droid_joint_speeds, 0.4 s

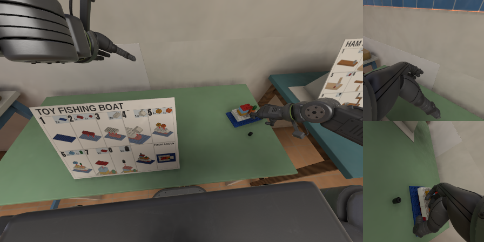R joints 90 101 -107 121 92 -38 -42, 395 -390 74, 19 -18 -97, 62 79 -2, 26, tips 13 12 90, 13 66 91, 5 36 62, -8 34 55, -18 32 50. L joints 146 48 -118 135 68 -72 154, 477 125 364, 53 -51 -67, -69 -73 1, 81, tips 13 10 103, 18 -89 104, 3 -89 105, -11 -90 102, -24 -88 86. Torso joints 615. Base. Camera 122 -9 535, 56 -5 -83, -10 -100 0

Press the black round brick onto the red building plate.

[0.08, 0.05, -0.28, 0.05, 0.26, 0.14, -0.80, 0.67, 0.000, 0.000, 0.000, 0.000, 0.000, 0.000, 0.000, 0.000, 0.000, 0.000, 0.000, 0.000, 0.000, 0.000, 0.000, 0.00, 0.00, 0.00, 0.00, 0.00, 0.00, 0.00, 0.00, 0.000, 0.000, 0.000, 0.000, 0.000, 0.000, 0.000, 0.000, 0.000, 0.000, 0.000, 0.000, 0.000, 0.000, 0.000, 0.000, 0.000, 0.000, 0.000]
